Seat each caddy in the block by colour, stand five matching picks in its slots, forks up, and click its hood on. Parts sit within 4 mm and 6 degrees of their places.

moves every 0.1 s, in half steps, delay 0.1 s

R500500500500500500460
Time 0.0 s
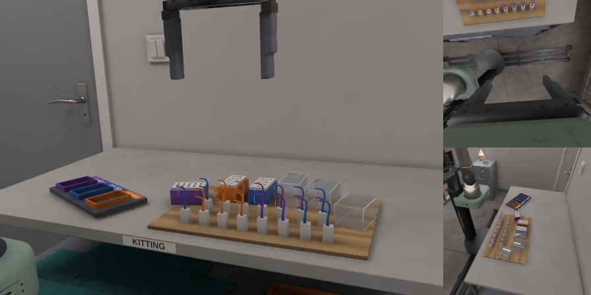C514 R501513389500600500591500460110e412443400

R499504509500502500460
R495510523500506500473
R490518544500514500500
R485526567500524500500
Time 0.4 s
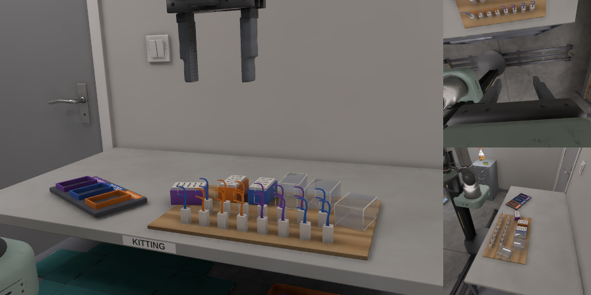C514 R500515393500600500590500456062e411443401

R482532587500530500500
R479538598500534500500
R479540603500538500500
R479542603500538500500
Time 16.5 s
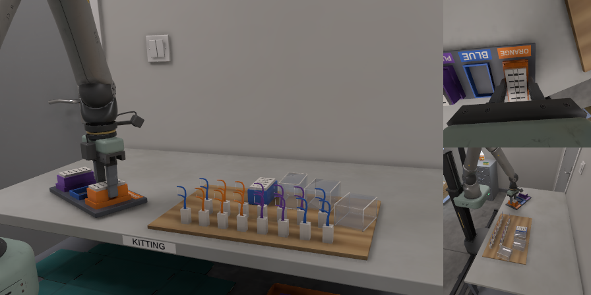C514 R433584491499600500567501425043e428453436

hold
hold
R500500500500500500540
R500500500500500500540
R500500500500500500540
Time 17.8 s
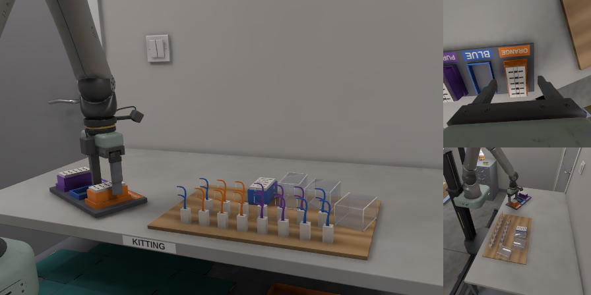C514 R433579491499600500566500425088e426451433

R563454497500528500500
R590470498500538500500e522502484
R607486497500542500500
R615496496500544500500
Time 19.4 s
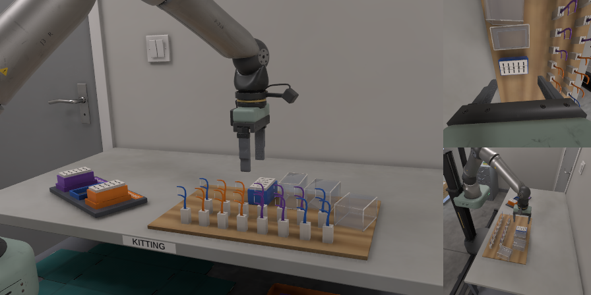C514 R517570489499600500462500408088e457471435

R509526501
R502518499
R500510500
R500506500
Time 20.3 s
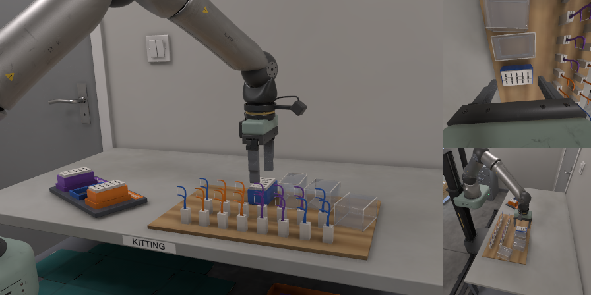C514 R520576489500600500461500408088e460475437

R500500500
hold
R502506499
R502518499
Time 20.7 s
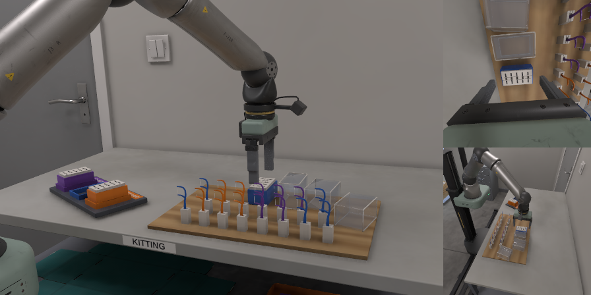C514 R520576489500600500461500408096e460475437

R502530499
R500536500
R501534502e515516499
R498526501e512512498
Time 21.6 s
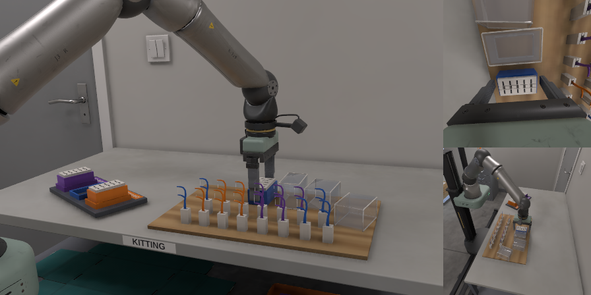C514 R520586489500600500461500408096e463479438

hold
hold
hold
R500492500
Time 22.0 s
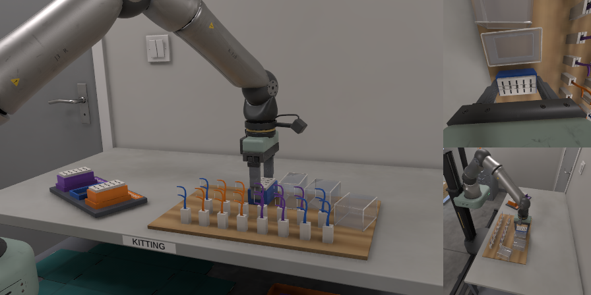C514 R520586489500600500461500408077e463479438

R500476500
R494450500
R484424501
R458418508501506502500
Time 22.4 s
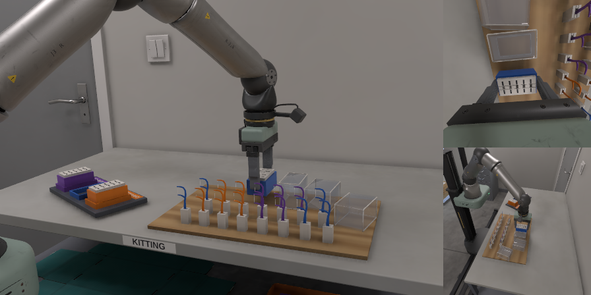C514 R519578489500600500461500408077e461476437

R427430515501512502500
R403454519500514500500
R388476520500514500500
R385490521500516500500e437458496
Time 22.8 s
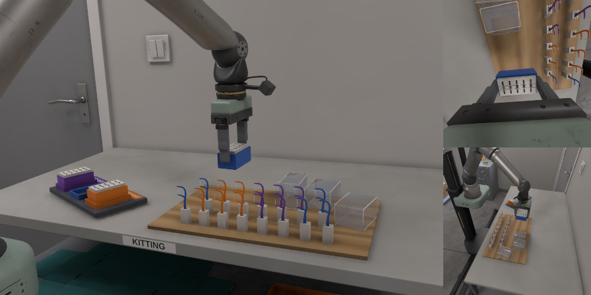C514 R502565492500600501453501412077e449464435

R383496522500516500500e442464497
R381498523501516502500
R381500523499516503500
R381500523498516501500
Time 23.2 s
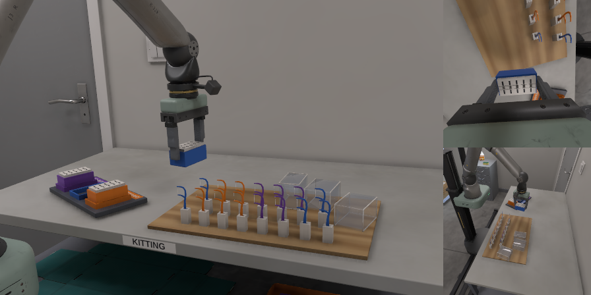C514 R476564497500600501442501418077e435456435

R383500522500514500500
R383498522501514502500
R383498522501516502500
R381502523500516500500
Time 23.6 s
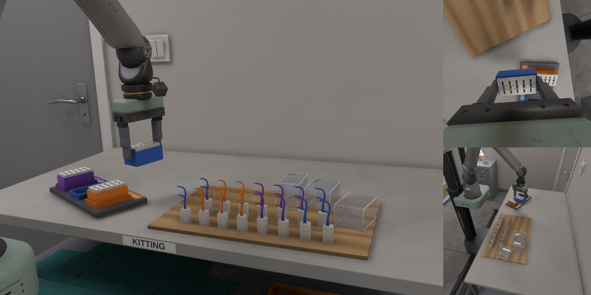C514 R450564502500600500433500426077e422451435

R383508522500516500500e464494506
R395520522501512502500e477502514
R415536517501508502500e486508526
R441544512
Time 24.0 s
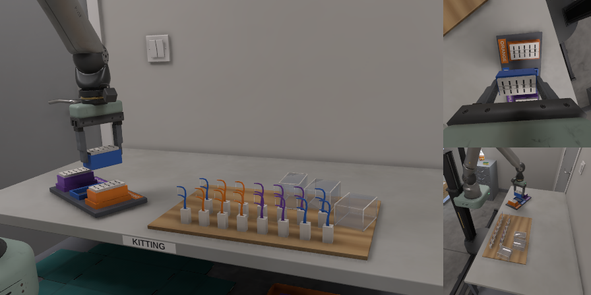C514 R425567506500600501426500433077e414450437

R468546505
R488538502500500500500
R498528501
R500518500
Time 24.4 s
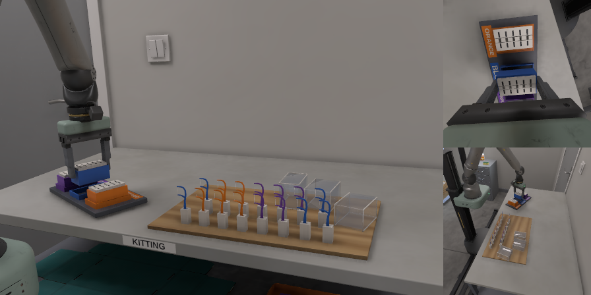C514 R419576507500600500425500434077e413452444

R500510500
hold
R500500500
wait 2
R499506498
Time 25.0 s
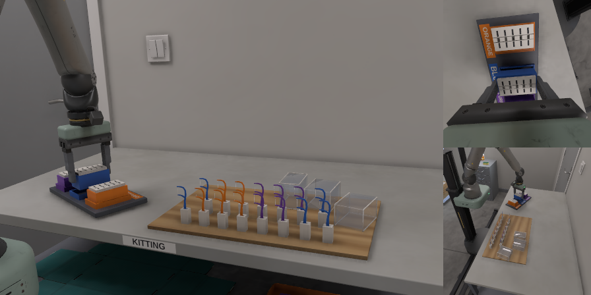C514 R419578507500600500425500434077e414453446

R497514499
R498518501
R500518500
R500516500
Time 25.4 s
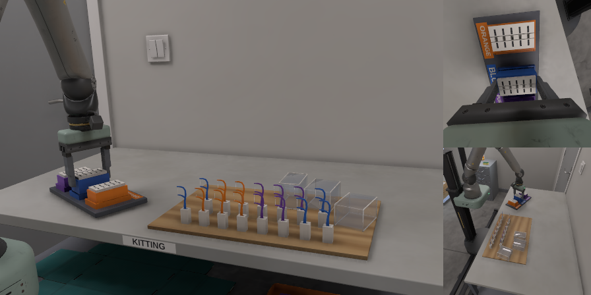C514 R419581507500600500425500434077e414454447

R500514500
R500508500
hold
hold
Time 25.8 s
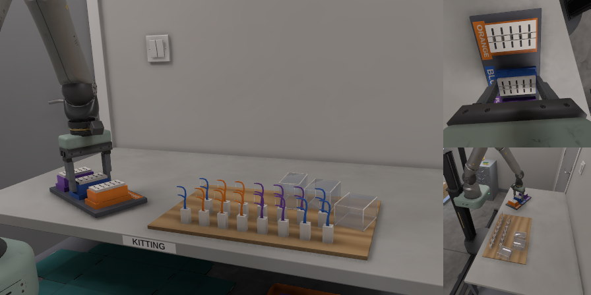C514 R419584507500600500425500434077e415455449

R500500500498500501513
hold
hold
hold
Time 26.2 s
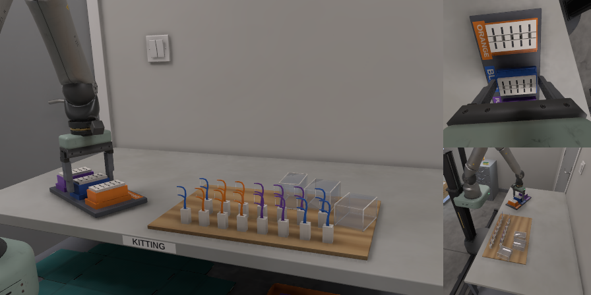C514 R419584507499600500425499434090e415456449

R500492500
R500476500
R502454499502502499500
R505430496501508497500
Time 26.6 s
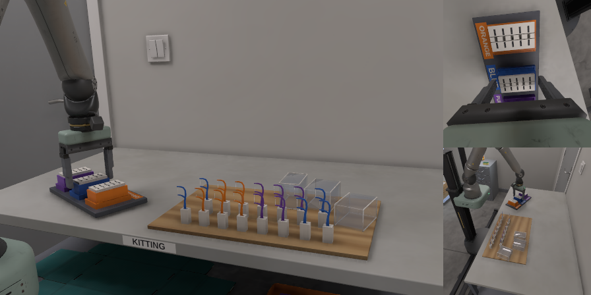C514 R419580507499600500425499434090e414455448

R520418485499518498500
R541420471500530500500
R565438456500540500500
R580462443500544500500
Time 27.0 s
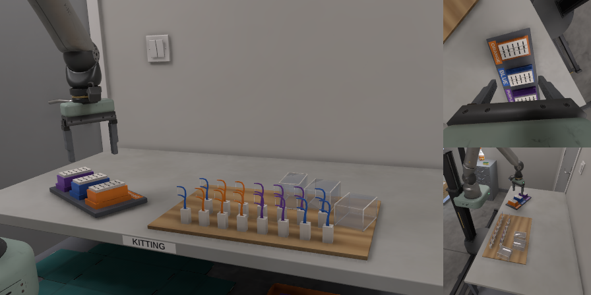C514 R425563503500600501415501448090e410448435

R590482435500544500500
R593494432499544498500
R593500432499544498500
R593500434499544498500
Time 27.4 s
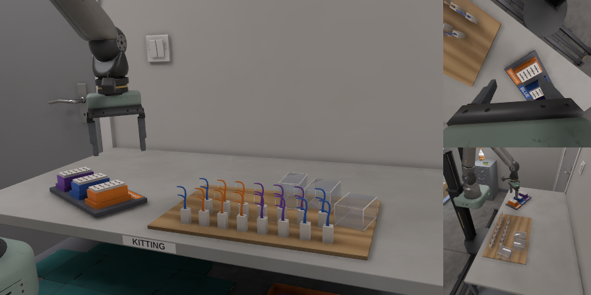C514 R445560488501600500402501479090e410445426

R595500433499544498500
R593500434499544498500e525502487
R593500434499544498500e528502488
R593500432499544496500
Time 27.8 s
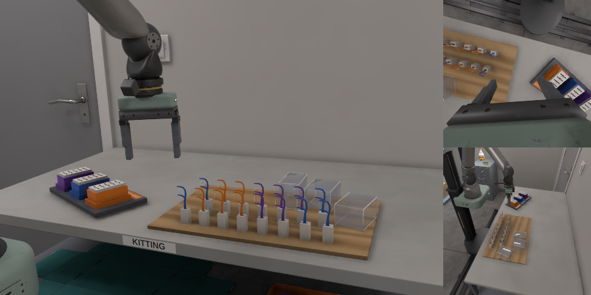C514 R466559474502600500401502514090e414445423

R586502438499538498500
R576506446499526498500
R559514456499514498500
R537524472
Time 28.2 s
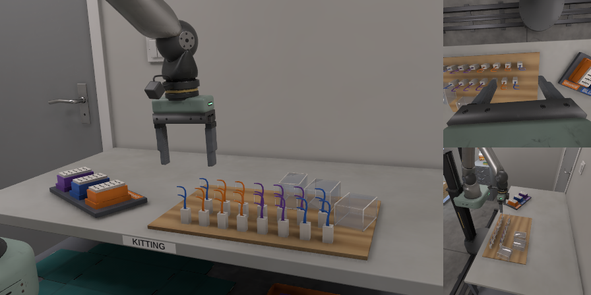C514 R484560461503600499407503538090e421447422

R520528485
R507526495
R502518499
R500512500
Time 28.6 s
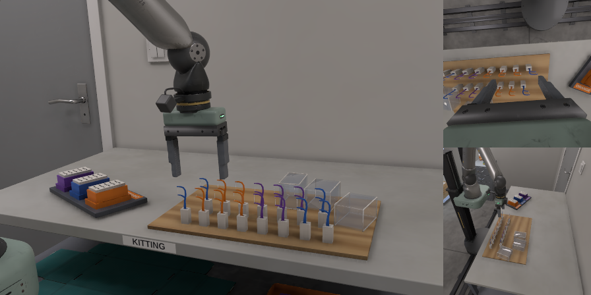C514 R488566458503600499408503538090e426449424

hold
hold
hold
R500508500500502500460
R499518498500502500460
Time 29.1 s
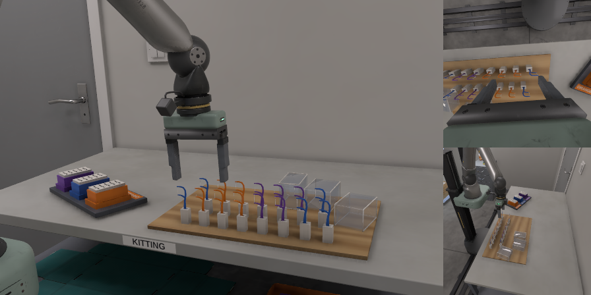C514 R488567458503600499408503538090e426449425

R499530498500500500460
R500536500500500500479
R503532501
R502522499
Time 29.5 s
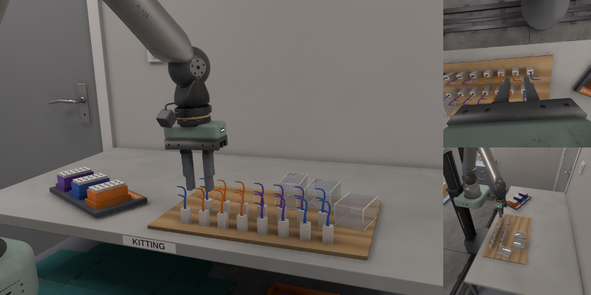C514 R488573458503600499408503539029e430451427

R499510498
hold
hold
R500500500500500500488
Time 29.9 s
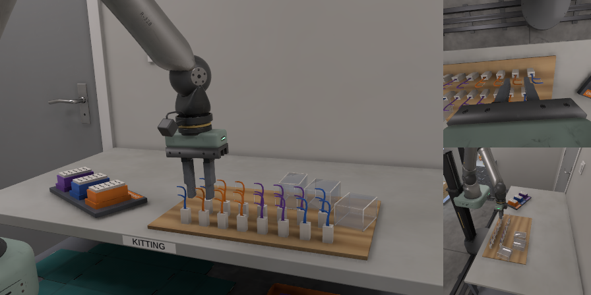C514 R488576457503600499408503539029e431452428

hold
hold
hold
R500492500
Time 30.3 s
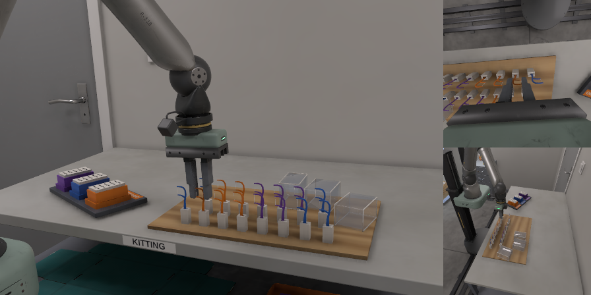C514 R488576457503600499408503539019e431452428

R500478500
R499454503500496500500
R499430503501488502500
R492418507501466502500
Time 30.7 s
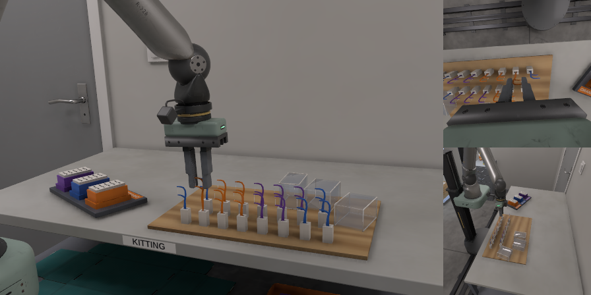C514 R488568458503600499407503537019e428450426

R480420515501434502500
R467430526499410503500
R453444535499404503500
R439462545499402503500
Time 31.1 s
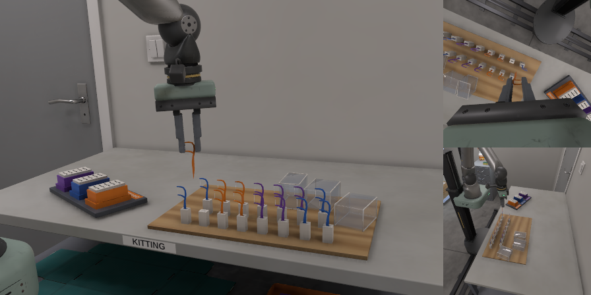C514 R482552462502600500401502484019e419446419

R432478549499402503500
R433490551499404503500
R431498552499404503500
R431500552499404503500
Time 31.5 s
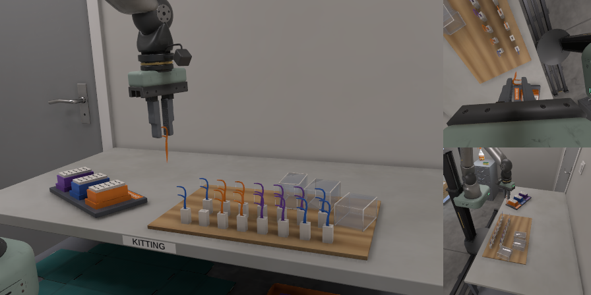C514 R468547473500600500438500422019e412444417

R429500552501402502500
R431500550500402500500
R431502550498404501500
R433508551498406501500
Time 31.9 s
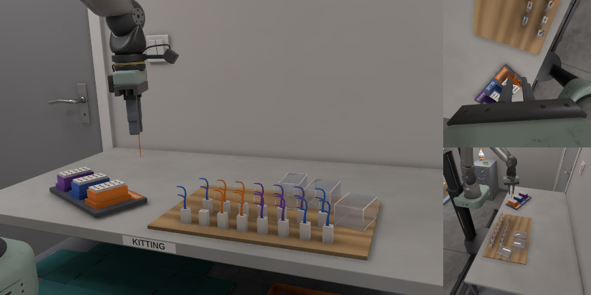C514 R452547484500600499508499400019e409443418

R437514550498408501500e510504516
R446526540500426500500
R465542527500458500500
R479548514500482500500
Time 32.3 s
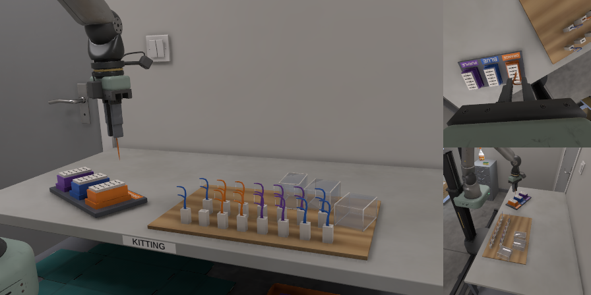C514 R439552493501600499563498423019e411444422

R493544505
R500534500
R500524500
R500514500
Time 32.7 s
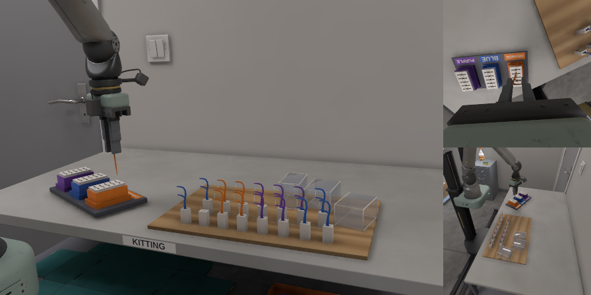C514 R438561494501600498567498426019e414446427

R502506499
R502504499
R500502500
hold
